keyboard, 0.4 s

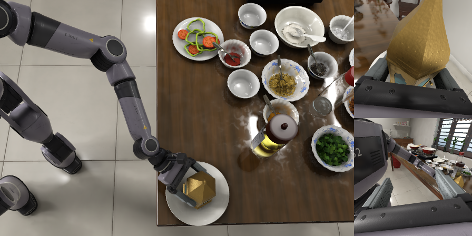R -416 688 21, 48 7 88, 86 -24 -45, 94. L 126 996 169, 76 42 -49, -54 0 -84, 85. Camera 1825, 6 93 37, 100 -6 0

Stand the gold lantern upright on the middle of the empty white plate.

L> f3 w1 z9
